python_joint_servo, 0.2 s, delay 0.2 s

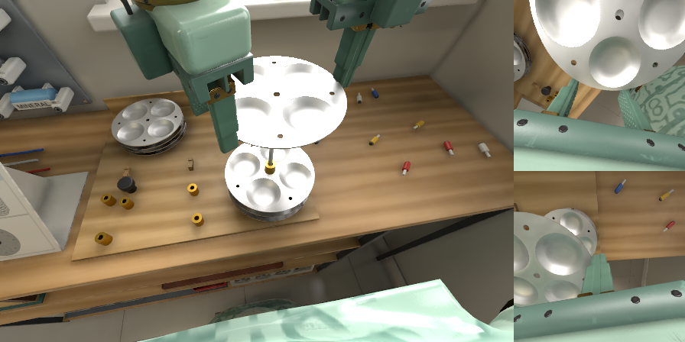R joints 129 43 -86 114 -109 128 20, 419 -170 272, 2 -1 -100, 16 -99 1, 0. L joints 148 15 -101 110 160 -93 48, 364 8 269, 2 -2 -100, -91 -41 -1, 60. Torso joints 237. Base. Camera 179 -12 438, 54 -9 -84, -17 -99 0
right.servo_j([2.252, 0.743, -1.494, 1.992, -1.904, 2.231, 0.351])
right.gripper.move(0.000)
left.servo_j([2.587, 0.267, -1.769, 1.914, 2.784, -1.624, 0.833])
left.gripper.move(0.060)
torso.move(0.237)
base.move(0.000, 0.000, 0.000)

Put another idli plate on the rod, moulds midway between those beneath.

right.servo_j([2.232, 0.742, -1.479, 2.005, -1.889, 2.214, 0.369])
left.servo_j([2.570, 0.267, -1.759, 1.919, 2.758, -1.599, 0.835])
